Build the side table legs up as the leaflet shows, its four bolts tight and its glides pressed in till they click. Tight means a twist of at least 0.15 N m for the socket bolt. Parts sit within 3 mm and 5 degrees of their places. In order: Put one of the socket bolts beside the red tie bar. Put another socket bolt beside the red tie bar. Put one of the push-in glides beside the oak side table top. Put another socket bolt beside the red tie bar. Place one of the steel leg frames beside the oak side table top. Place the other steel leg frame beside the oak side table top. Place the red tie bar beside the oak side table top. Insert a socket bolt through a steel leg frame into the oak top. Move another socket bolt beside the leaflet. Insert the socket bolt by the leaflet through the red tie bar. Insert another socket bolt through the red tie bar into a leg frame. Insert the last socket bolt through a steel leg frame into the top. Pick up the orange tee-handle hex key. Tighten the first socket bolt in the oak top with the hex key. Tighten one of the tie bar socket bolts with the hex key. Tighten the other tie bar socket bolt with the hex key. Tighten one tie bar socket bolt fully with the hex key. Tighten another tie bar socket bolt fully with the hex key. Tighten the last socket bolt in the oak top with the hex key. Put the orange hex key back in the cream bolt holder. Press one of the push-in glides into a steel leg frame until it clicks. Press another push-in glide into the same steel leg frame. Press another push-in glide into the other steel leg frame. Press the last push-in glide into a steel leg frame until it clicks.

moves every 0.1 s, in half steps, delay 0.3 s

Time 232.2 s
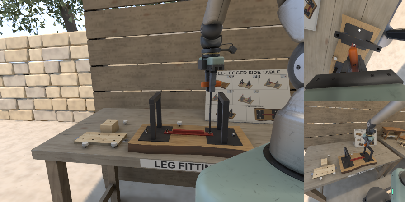C513 R556536434501600500521500402020e557421362

R500492500
hold
hold
R500496500
R500500500
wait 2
R501500498500484500500
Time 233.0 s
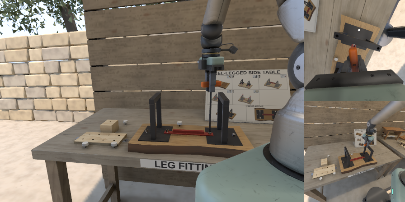C513 R556536434501600500517500402020e557421363

R501500498500466500500
R500500500500474500500
hold
hold
R498502499500496500500
hold
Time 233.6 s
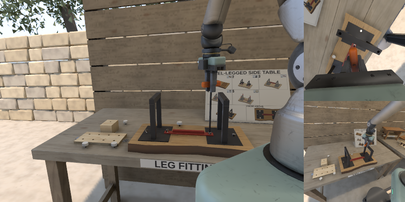C513 R556536434500600500532500405020e558421363

hold
R500502500500506500500
R500500500500516500500
R500496500500514500500
R500492500
hold
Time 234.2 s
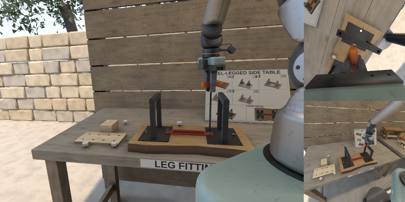C513 R556536434501600500527500404020e557421362

hold
hold
R497492501500498500500
R492484502500492500500
R477474508500476500500
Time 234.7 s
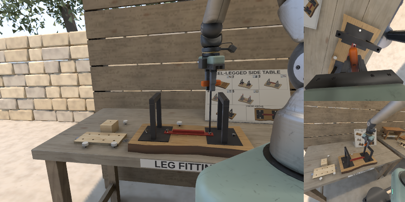C513 R556535434501600500525500403020e557421362

R465466515500456500500
R457464518498434499500
R456468519497418501500
R465480515499408502500
R477490508500404500500
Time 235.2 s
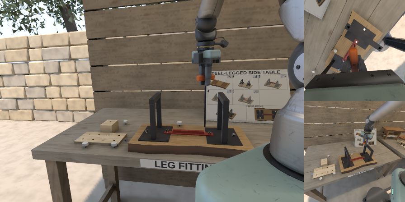C513 R549527437501600500556500417020e557420361

R486496504500400500500
R489500503500398500500e520502509
R492500502500400500500
R492500502500402500500
R490500502500402500500
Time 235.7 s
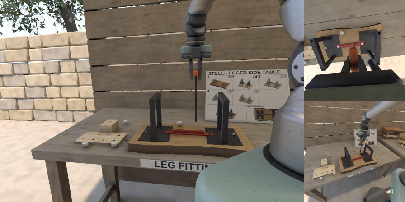C513 R542524439501600500600499496020e560421363

R492500502500402500500
R492500502500402500500
R492500502498402499500
R492500502498402499500
R492500502500402500500
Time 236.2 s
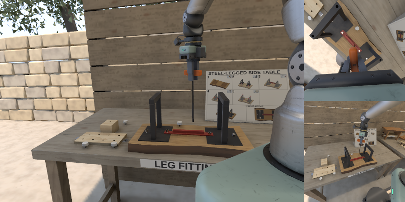C513 R540524440500600500561499579020e564421364

R492500502499402502500
R492500502500402500500
R492502502500402500500
R490500502500402500500
R492500502500402500500
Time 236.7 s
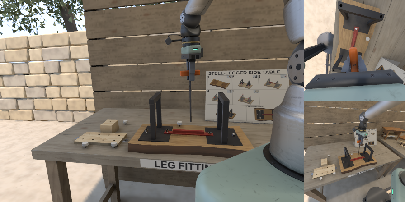C513 R537525441501600500471500596020e567422367

R490500502500402500500
R480502503500400500500
R466504504500398500500
R444508507500402500500
R427510509498408499500
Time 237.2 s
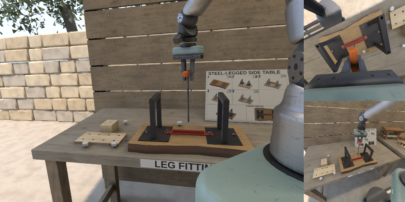C513 R534525441501600500405500531020e572424370

R425516510498422499500
R433522507499440502500
R454524505501462503500
R476520503502480501500
R491514500
